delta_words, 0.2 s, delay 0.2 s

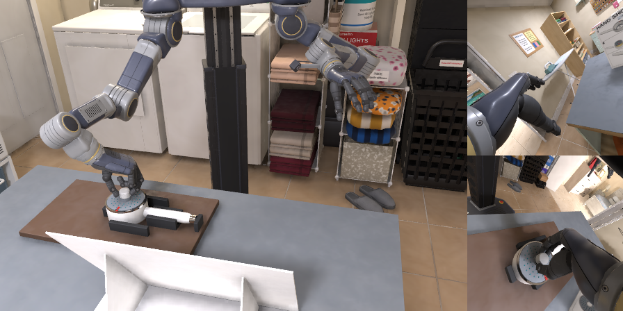R -307 623 918, 0 100 1, 93 0 37, 23, tips 15 25 125, 24 62 126, 6 64 126, -10 40 66, -21 39 59. L 294 476 1040, 17 82 -55, -25 57 78, 96, tips 15 12 123, 21 -106 124, 4 -106 125, -13 -107 122, -28 -104 102. Base. Camera 726, -2 50 87, 100 4 0

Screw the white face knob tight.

R left 1 down 1 cw 34 close 18t502521494i498491496m500494496r500500495l501500497 L left 1 B500500500
